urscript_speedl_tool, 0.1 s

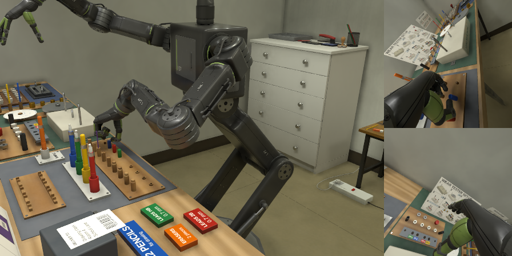R -580 150 1232, 0 100 0, -90 0 -44, 96, tips 15 -12 123, 21 106 124, 4 106 125, -13 107 122, -28 104 102. L -292 481 1126, -11 99 -9, 93 7 -35, 10, tips 17 -29 107, 18 -65 107, 6 -43 74, -10 -40 66, -21 -39 60. Base. Camera 505, 0 36 93, 100 0 0

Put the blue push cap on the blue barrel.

speedl(in_tool([0.000, 0.000, 0.000, 0.00, 0.00, 0.00]), a=5) # right
rq_move(0) # right
set_thumb([0.000, 0.000, 0.000]) # right
set_index([0.000, 0.000, 0.000]) # right
set_middle([0.000, 0.000, 0.000]) # right
set_ring([0.000, 0.000, 0.000]) # right
set_little([0.000, 0.000, 0.000]) # right
speedl(in_tool([0.006, -0.001, 0.051, 0.00, 0.00, 0.00]), a=5) # left
rq_move(244) # left
set_thumb([0.000, 0.000, 0.000]) # left
set_index([0.000, 0.009, 0.001]) # left
set_middle([0.000, 0.000, 0.000]) # left
set_ring([0.000, 0.000, 0.000]) # left
set_little([0.000, 0.000, 0.000]) # left
set_base([0.000, 0.000, 0.00])
